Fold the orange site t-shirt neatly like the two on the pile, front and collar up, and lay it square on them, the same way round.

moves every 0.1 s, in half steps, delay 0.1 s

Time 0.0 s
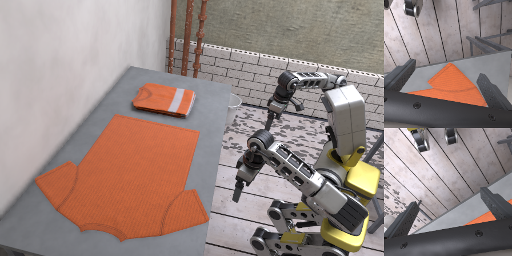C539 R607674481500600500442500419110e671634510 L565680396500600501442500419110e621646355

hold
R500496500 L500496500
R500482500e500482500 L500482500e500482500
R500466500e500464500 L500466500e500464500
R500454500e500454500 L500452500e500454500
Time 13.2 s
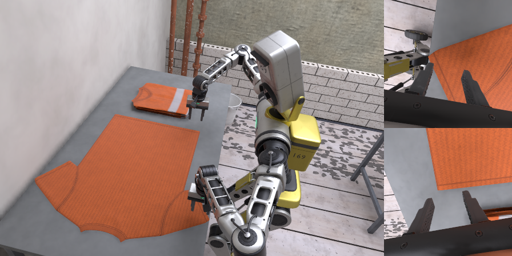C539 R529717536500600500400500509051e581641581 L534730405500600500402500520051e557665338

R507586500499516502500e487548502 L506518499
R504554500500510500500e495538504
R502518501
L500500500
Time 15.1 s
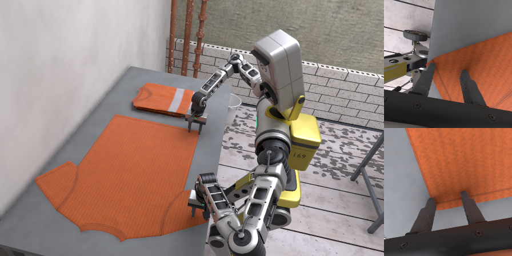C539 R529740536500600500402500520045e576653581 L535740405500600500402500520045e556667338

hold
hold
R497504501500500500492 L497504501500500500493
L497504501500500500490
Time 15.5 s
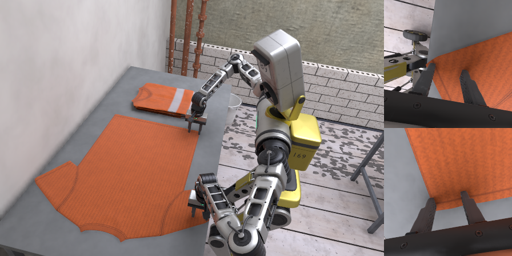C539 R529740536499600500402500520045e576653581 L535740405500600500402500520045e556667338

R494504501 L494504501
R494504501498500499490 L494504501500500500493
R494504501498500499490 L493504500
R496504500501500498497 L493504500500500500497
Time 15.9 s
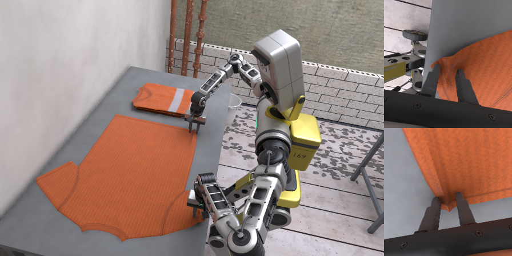C539 R528740536499600499402499519027e575654581 L534740406500600501402500520029e556668339

R494504501501500498490 L493504500
R494504501500500500496 L493504500500500500494
R496504502500500500505 L493504500
R494504501 L493504500499500502496
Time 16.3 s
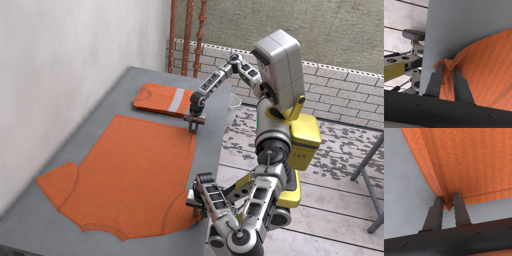C539 R527740536499600500402500519019e575654580 L533740406500600501402500520020e555668339

R494504501500500500493 L493504500
R494504501500500500490 L493504500500500500494
R494504501 L492504502
R493504503498500499494 L492504502500500500494
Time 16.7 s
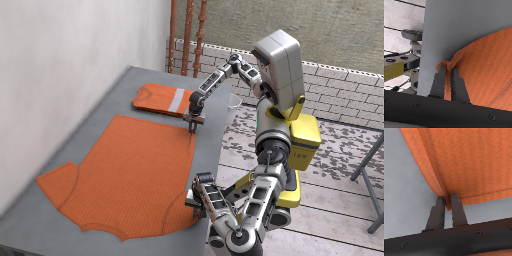C539 R526740536499600500402499519013e574654580 L532740406500600501402500520011e555668339

R492504502498500499494 L490504501500500500495
R492504502 L490504501
R492504502 L490504501
hold
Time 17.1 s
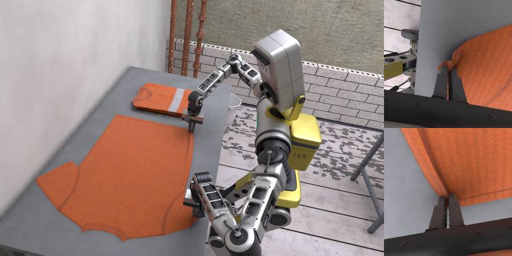C539 R525740537500600499402500519006e574654580 L531740406500600501402500520005e554668340

R499504502500500500490
R500504500
hold
hold
R500494500500500496500 L498480499
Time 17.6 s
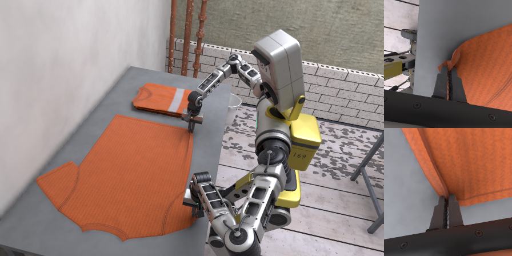C539 R524740537499600499402500519004e573654580 L530740406500600501402500520005e554668340

R500484500500500493500 L496458500
R500478500500500493500 L493448500
R500478500499500494500 L491448504
R497482501499500494500 L486450503
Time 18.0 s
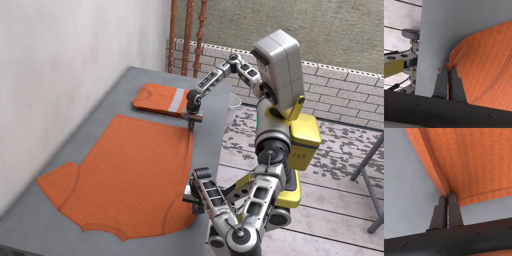C539 R525737537503600499402503519004e573653580 L529733406500600501402500520005e554666339

R496482502498500492500 L483452504
R494482501498500492500 L479452504
R493482500500500493500e489484491 L476454504
R493482500500500493500e489484491 L474456505
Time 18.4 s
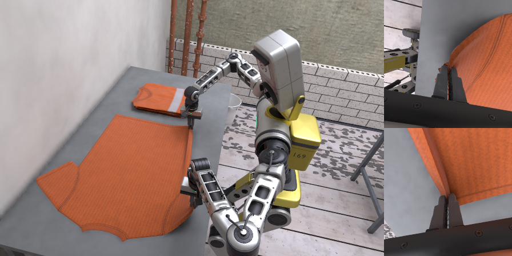C539 R524733537508600498402508519004e572651579 L526722407500600501402500520005e553664340

R493482500500500493500e493496496 L471458506
R492484502499500494500e493496496 L468458506
R492488502497500493500 L465462507
R489486503498500492500 L461464506
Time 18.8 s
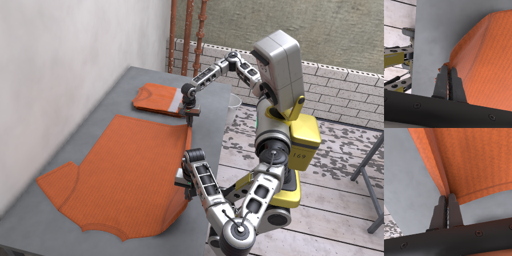C539 R522730537513599497403513519004e570649577 L520713408500600501402500520005e549663342

R489486503500500493500 L458466507
R489488503500500493500 L457468509
R486488503499500494500 L454472509499500502500
R486490503498500492500 L452474510
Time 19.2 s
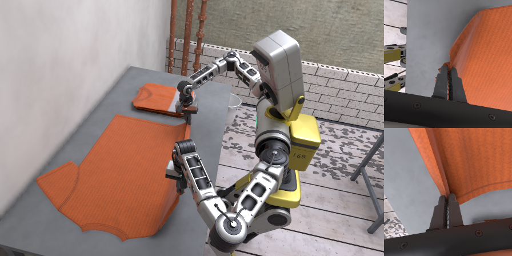C539 R520727538518598496404518519004e568649576 L511705410500600501402500520005e543663346

R485490502500500493500 L452476510
R485490502500500493500 L450480509
R485492502499500494500 L448482508e473492525
R486494503497500493500 L447486510e472490527
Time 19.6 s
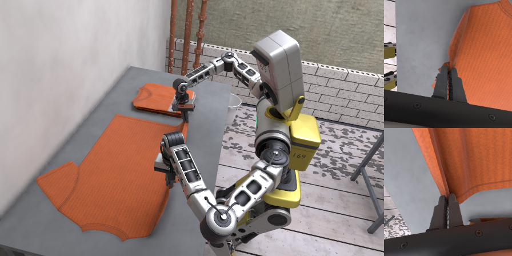C539 R517724538523597495405523519004e564648573 L501700412500600500402500520005e536662351

R483496504499500494500 L446488511
R483496504500500493500 L444492510
R483494504500500493500 L444494510
R485498502498500492500 L444500510
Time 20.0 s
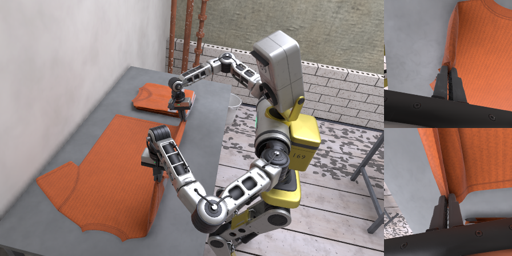C539 R513723539527596494406528519004e561649571 L489697414500600500402500520005e530661357

R485500502499500494500 L444502510500500504500
R483500504499500494500 L444504510
R483500504500500493500 L446506511501500506500
R483504504500500493500 L446510511501500506500
